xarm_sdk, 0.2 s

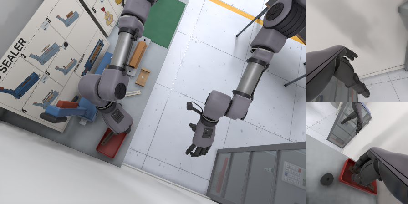R 551 -316 36, 12 -7 -99, 50 87 0, 12, tips 15 33 124, 22 60 125, 5 59 125, -12 42 56, -28 39 51. L 567 -19 -4, 0 0 -100, -100 0 0, 96, tips 15 12 123, 26 -105 124, 5 -106 125, -16 -106 122, -40 -102 103. Base. Camera 674 -308 774, -29 14 -95, -10 98 18
right.set_servo_cartesian([550.6, -315.7, 36.4, -179.9, 8.1, 150.1])
right.set_gripper_position(103)
right.move_thumb(15.2, 32.7, 123.6)
right.move_index(21.6, 59.5, 125.3)
right.move_middle(5.0, 59.1, 125.3)
right.move_ring(-11.7, 42.0, 56.3)
right.move_little(-27.5, 39.2, 51.1)
left.set_servo_cartesian([567.4, -18.7, -3.6, -180.0, 0.0, -90.0])
left.set_gripper_position(850)
left.move_thumb(15.0, 12.0, 123.1)
left.move_index(25.9, -105.4, 124.4)
left.move_middle(5.0, -106.2, 125.3)
left.move_ring(-16.1, -106.3, 121.7)
left.move_little(-39.7, -102.0, 103.2)
base.move(0.0, 0.0, 0.0)

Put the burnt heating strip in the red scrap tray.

right.set_servo_cartesian([551.2, -316.6, 27.4, -179.9, 8.2, 150.1])
right.set_gripper_position(0)
right.move_thumb(16.0, 41.6, 121.1)
right.move_index(21.6, 54.8, 123.4)
right.move_middle(5.0, 53.8, 122.6)
right.move_ring(-11.5, 41.6, 56.4)
right.move_little(-27.2, 38.9, 51.9)
left.set_servo_cartesian([567.8, -18.9, -3.3, -180.0, 0.0, -90.0])
base.move(0.2, -0.1, 0.0)
